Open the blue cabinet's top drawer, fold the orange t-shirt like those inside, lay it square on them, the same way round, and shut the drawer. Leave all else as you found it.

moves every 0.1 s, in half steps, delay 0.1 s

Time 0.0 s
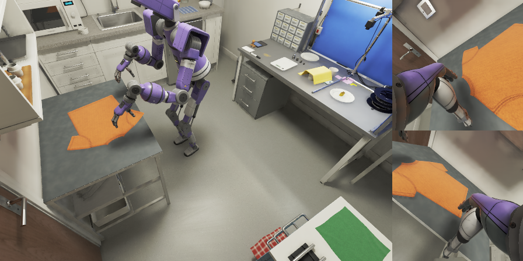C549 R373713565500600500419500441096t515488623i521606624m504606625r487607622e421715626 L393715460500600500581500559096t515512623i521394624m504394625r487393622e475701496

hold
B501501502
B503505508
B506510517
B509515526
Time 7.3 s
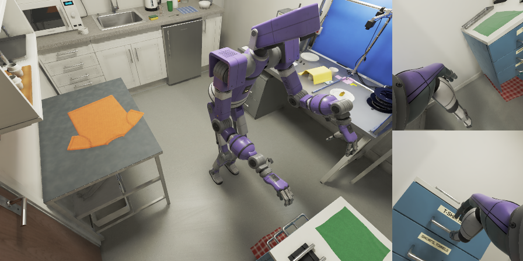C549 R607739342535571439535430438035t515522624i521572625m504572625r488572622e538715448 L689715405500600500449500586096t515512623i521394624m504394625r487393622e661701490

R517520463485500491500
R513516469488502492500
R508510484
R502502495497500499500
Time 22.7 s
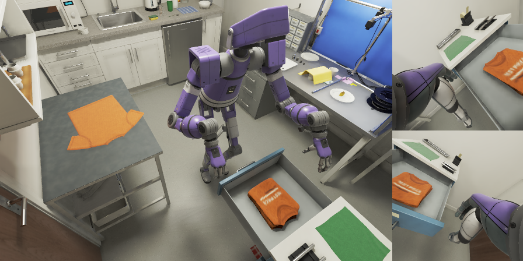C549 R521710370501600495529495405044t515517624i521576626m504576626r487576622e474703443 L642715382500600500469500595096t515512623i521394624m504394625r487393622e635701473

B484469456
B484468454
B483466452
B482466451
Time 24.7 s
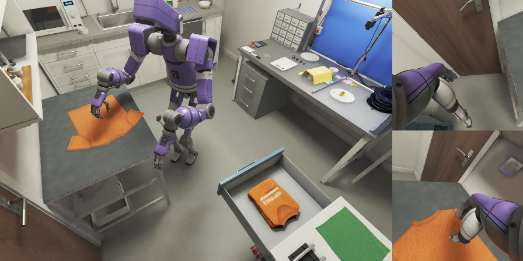C549 R359710472498600496452495412044t515517624i521576626m504576626r487576622e379703555 L453715393500600500546500589096t515512623i521394624m504394625r487393622e513701461

B482465450
B482466452
B484468455
B485469456
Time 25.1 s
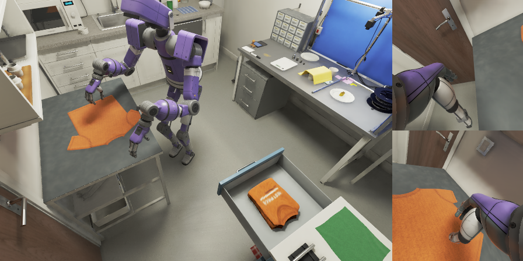C549 R340711504497600496439495421044t515517624i521576626m504576626r487576622e373703583 L421715412500600500559500581096t515512623i521394624m504394625r487393622e491701470

B485471457
B486472460
B487473462
B488476466
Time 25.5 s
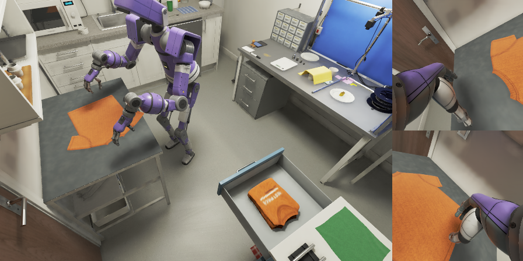C549 R329710532497600497430495429044t515517624i521576626m504576626r487576622e371703608 L397715431500600500569500573096t515512623i521394624m504394625r487393622e473701480

B489478469
B490479471
B491481473
B492484477
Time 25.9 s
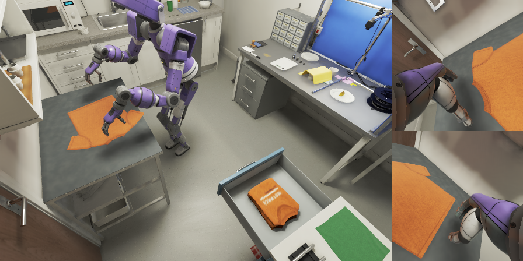C549 R322710554496600497424495436044t515517624i521576626m504576626r487576622e371703627 L381715447500600500575500566096t515512623i521394624m504394625r487393622e461701489

B493486479
B494488483
B495490486
B496493490
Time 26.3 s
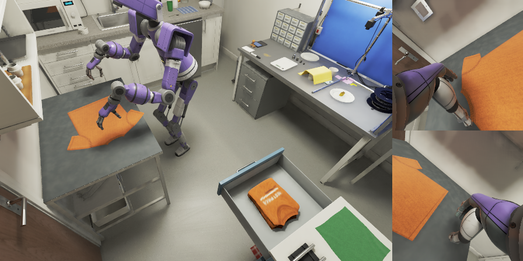C549 R319710568496600497420495440044t515517624i521576626m504576626r487576622e372703638 L372715458500600500579500561096t515512623i521394624m504394625r487393622e453701496

B498495493
hold
hold
hold
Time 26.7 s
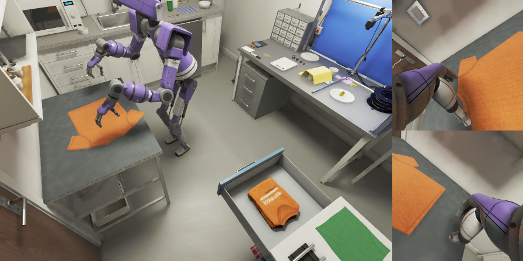C549 R318710573496600497419495442044t515517624i521576626m504576626r487576622e373703643 L369715461500600500580500560096t515512623i521394624m504394625r487393622e451701498

hold
hold
hold
R505504491t500503500i500497500m500497500r500497500 L505504513t500498501i500502501m500503500r500503500
R515510483t500506499i500495499m500498499 L511508528t500492501i500508501m500508500r500508500
